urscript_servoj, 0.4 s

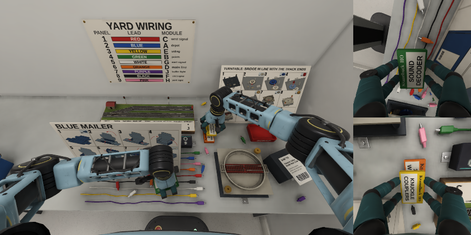R joints 62 24 -84 60 70 -72 -51, 546 -164 853, 0 0 -100, 2 100 0, 42, tips 19 -29 131, 19 29 131, -19 29 131, -19 -29 131. L joints 37 29 -82 119 41 -94 -77, 281 44 882, 0 0 -100, 95 32 0, 49, tips 19 32 131, 19 -33 131, -19 -33 131, -19 33 131. Torso joints 811. Base. Head 1 53. Camera 128 1 1503, 60 1 -80, 1 -100 0
servoj([1.0753, 0.4144, -1.4717, 1.0502, 1.2184, -1.2566, -0.8858]) # right
rq_move(159) # right
set_thumb([0.019, -0.029, 0.131]) # right
set_index([0.019, 0.029, 0.131]) # right
set_middle([-0.019, 0.029, 0.131]) # right
set_ring([-0.019, -0.029, 0.131]) # right
servoj([0.6542, 0.5124, -1.4245, 2.0732, 0.7159, -1.6415, -1.3479]) # left
rq_move(143) # left
set_thumb([0.019, 0.032, 0.131]) # left
set_index([0.019, -0.033, 0.131]) # left
set_middle([-0.019, -0.033, 0.131]) # left
set_ring([-0.019, 0.033, 0.131]) # left
set_torso([0.811])
set_base([0.000, 0.000, 0.0000])
set_head([0.0150, 0.9295])

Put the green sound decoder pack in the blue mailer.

servoj([1.0414, 0.3553, -1.4771, 0.9590, 1.2066, -1.2083, -0.9404]) # right
rq_move(193) # right
set_thumb([0.019, -0.018, 0.128]) # right
set_index([0.019, 0.013, 0.126]) # right
set_middle([-0.019, 0.013, 0.127]) # right
set_ring([-0.019, -0.013, 0.127]) # right
servoj([0.6001, 0.5170, -1.3354, 2.0891, 0.7016, -1.6933, -1.0651]) # left
rq_move(177) # left
set_thumb([0.019, 0.022, 0.129]) # left
set_index([0.019, -0.016, 0.128]) # left
set_middle([-0.019, -0.016, 0.128]) # left
set_ring([-0.019, 0.016, 0.128]) # left
set_base([0.000, 0.000, -0.0001])
